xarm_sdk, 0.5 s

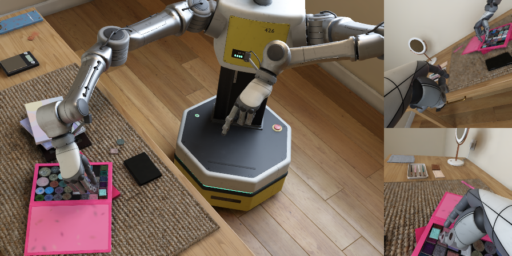R 813 -425 59, -11 43 -90, 98 21 -2, 3, tips 16 36 135, 17 65 136, 7 48 80, -11 44 71. L 597 -29 183, 16 -8 -98, -89 41 -18, 0, tips 27 -85 102, 31 -118 131, 6 -44 71, -10 -41 63. Camera 1711 -99 1319, -68 -4 -73, -14 99 8
right.set_servo_cartesian([813.2, -425.4, 59.0, -178.5, -26.1, 101.5])
right.set_gripper_position(28)
right.move_thumb(16.2, 36.4, 134.6)
right.move_index(16.8, 64.6, 135.5)
right.move_middle(7.0, 47.5, 80.0)
right.move_ring(-10.7, 43.6, 71.4)
left.set_servo_cartesian([596.9, -29.3, 182.9, -169.8, -0.1, -114.8])
left.set_gripper_position(0)
left.move_thumb(27.2, -85.2, 102.3)
left.move_index(31.1, -118.4, 131.0)
left.move_middle(5.5, -43.9, 70.8)
left.move_ring(-10.5, -40.6, 63.0)

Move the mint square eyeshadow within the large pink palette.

right.set_servo_cartesian([816.8, -425.4, 57.3, -178.3, -26.0, 104.7])
right.set_gripper_position(27)
right.move_thumb(16.7, 36.4, 134.6)
right.move_index(16.7, 64.5, 135.5)
right.move_middle(6.9, 47.5, 79.5)
right.move_ring(-10.6, 43.6, 71.5)
left.set_servo_cartesian([596.7, -29.2, 183.0, -169.8, -0.1, -114.8])
left.move_thumb(27.2, -84.9, 102.6)
left.move_index(31.3, -118.3, 131.6)
left.move_middle(5.7, -43.7, 69.6)
left.move_ring(-10.5, -40.7, 63.0)
